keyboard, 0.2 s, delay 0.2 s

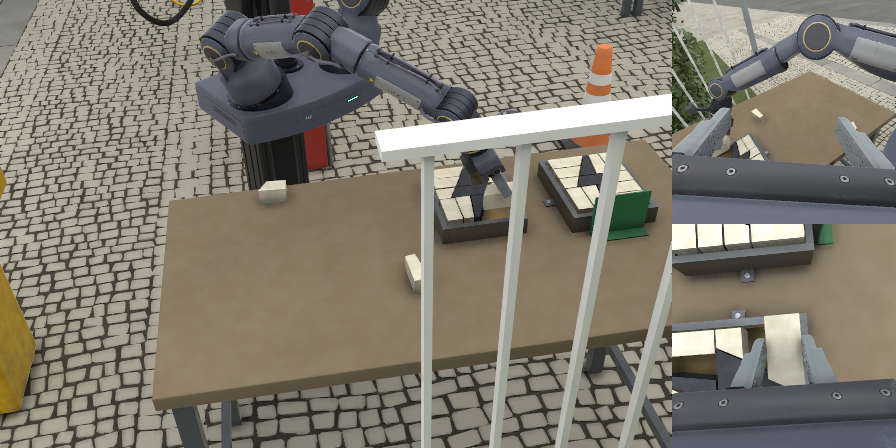R 289 939 1317, 47 88 6, 13 0 -99, 37. L 128 619 1676, -38 28 -88, -87 22 44, 110. Base. Camera 1052, -4 61 79, 100 7 0

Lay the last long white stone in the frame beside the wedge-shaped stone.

R> a1 f14 s1 x37
